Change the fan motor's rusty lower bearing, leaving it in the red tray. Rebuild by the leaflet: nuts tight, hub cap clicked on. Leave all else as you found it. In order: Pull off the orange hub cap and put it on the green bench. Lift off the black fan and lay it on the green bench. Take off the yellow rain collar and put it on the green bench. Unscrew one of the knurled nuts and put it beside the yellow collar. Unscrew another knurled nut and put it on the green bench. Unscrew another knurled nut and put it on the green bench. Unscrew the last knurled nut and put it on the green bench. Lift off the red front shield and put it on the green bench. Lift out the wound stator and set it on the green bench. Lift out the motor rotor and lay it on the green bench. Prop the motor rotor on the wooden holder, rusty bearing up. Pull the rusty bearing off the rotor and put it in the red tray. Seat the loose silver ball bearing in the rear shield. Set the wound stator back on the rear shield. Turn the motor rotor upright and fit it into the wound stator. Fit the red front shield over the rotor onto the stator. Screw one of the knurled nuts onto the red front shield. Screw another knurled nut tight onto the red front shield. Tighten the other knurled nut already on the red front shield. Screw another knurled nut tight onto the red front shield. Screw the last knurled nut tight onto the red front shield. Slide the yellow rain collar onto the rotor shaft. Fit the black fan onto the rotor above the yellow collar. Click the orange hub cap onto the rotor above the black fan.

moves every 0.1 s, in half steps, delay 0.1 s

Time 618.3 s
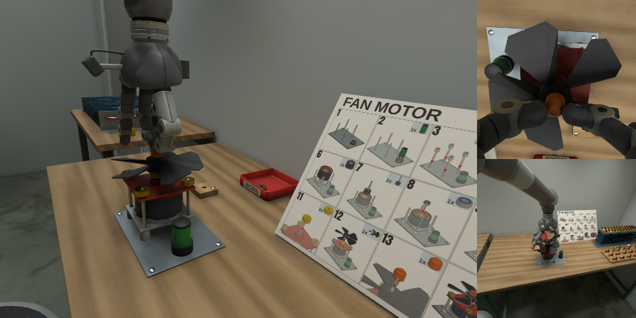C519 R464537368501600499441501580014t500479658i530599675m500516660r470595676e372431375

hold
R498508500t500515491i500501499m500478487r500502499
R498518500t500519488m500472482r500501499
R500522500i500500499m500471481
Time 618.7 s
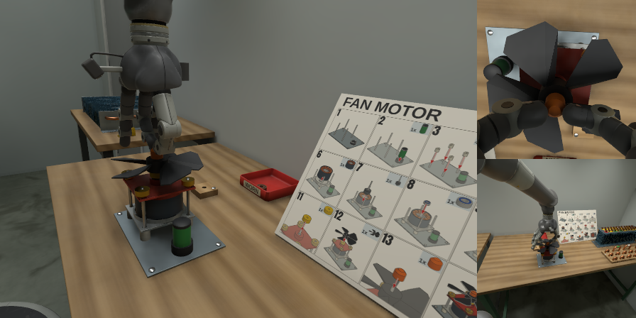C519 R464537368501600499441502580014t500479658i530600675m500516660r470596675e372431375

R500528500i500498501r500499501
R498528500i500496502
Ri500496502m500470481
hold
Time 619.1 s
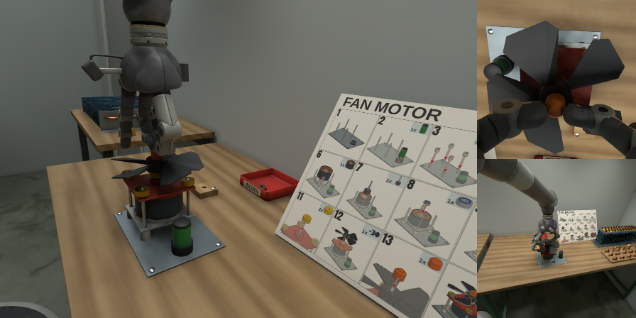C519 R464538368502600499441502580014t500479658i530597676m500516659r470595676e373431375

hold
R498510500
R498498500t500515492m500477487
R500498500t500505497m500491496
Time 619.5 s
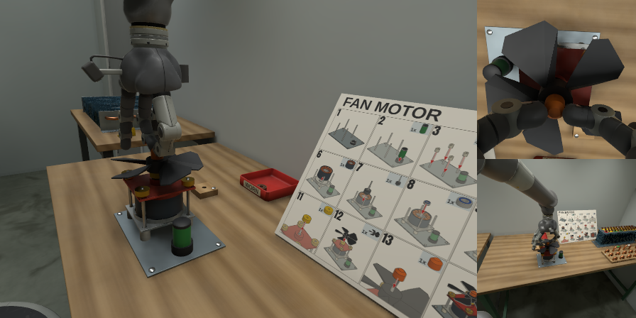C519 R464538368501600499441501580014t500479658i530595676m500516660r470595676e372431375

R500498500t500499500m500501500
Rt500498499m500502499
Rt500496499m500504499
Rt500494500i500504498m500507500r500504498
Ri500516491m500507500r500516491
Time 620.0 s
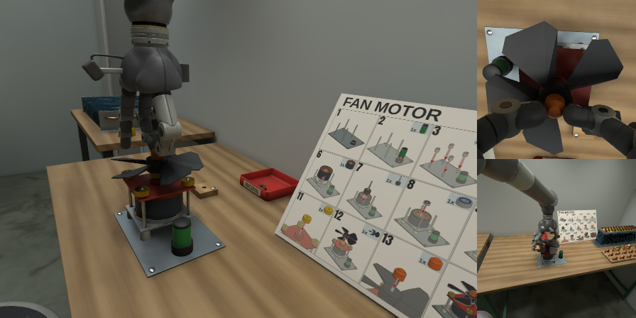C519 R464538368501600499441501580018t500477657i530595676m500518659r470595676e372431375

Ri500520488m500505501r500517491
Rt500499500i500519488r500516490
Ri500515489r500514489
Ri500510492r500510492
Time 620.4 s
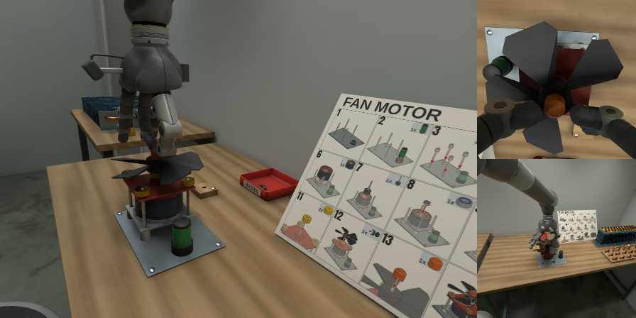C519 R464538368501600499441501580028t500473657i530618663m500524660r470615665e372431375

Ri500506495r500510492
R500498500i500504497
R500484500
R500468500
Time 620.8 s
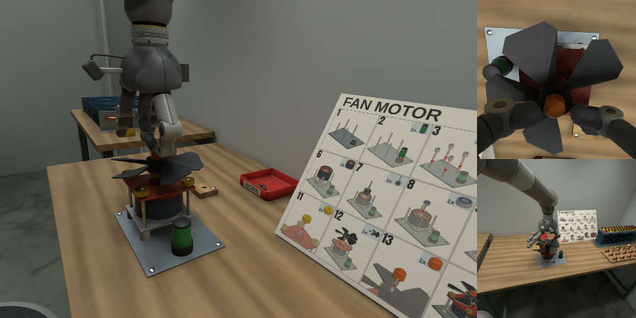C519 R464536368501600499441501580028t500473658i530625657m500524660r470624657e372431375

R500458500
R496452500t500496500i500501499m500505500
R476438502t500489502m500513503
R456426503t500486510m500521516
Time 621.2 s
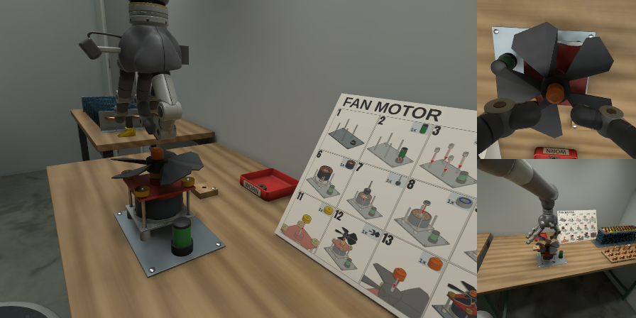C519 R463527368501600499441501580031t500472658i530624658m500526660r470625657e367428375

R452430501t500479518m500522517
R464446500t500483515
R482472501t500489509
hold
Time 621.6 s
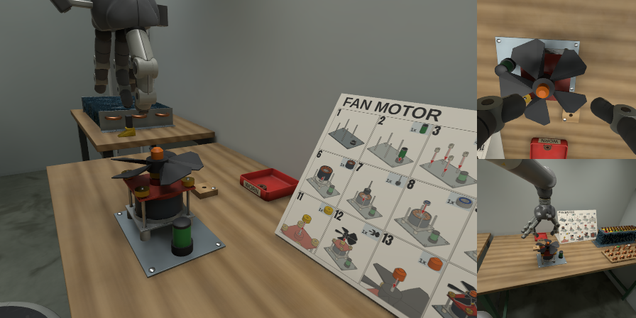C519 R454513368502600499441502580078t500449675i530623658m500550678r470625657e357424375

hold
Rt500500499
hold
hold
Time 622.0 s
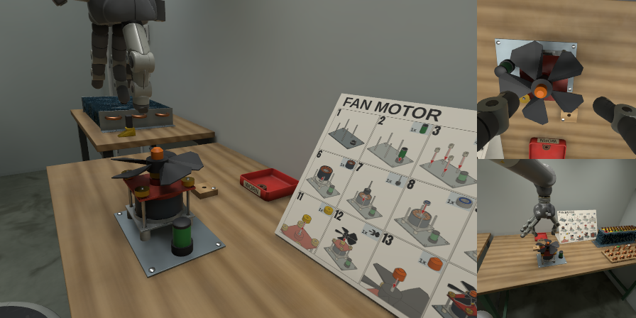C519 R454513369501600499441501580080t500448676i530623658m500550678r470625657e357424375

hold
hold
hold
hold
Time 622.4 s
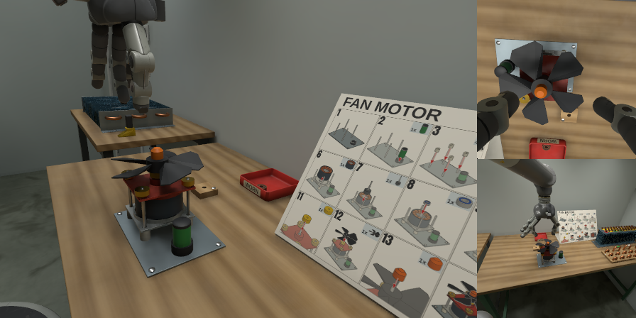C519 R454513368501600499441501580080t500447676i530623658m500550678r470625657e357424375

hold
hold
hold
hold
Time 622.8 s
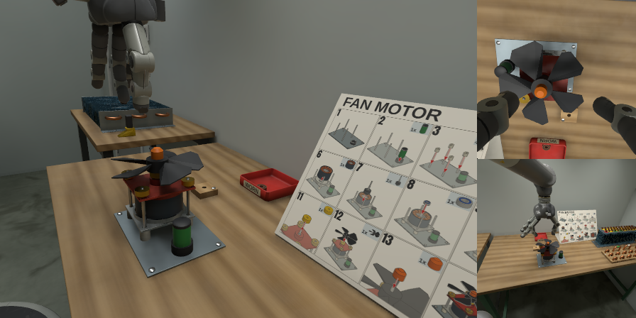C519 R454513368501600499441501580080t500447676i530623658m500550678r470625657e357424375

done
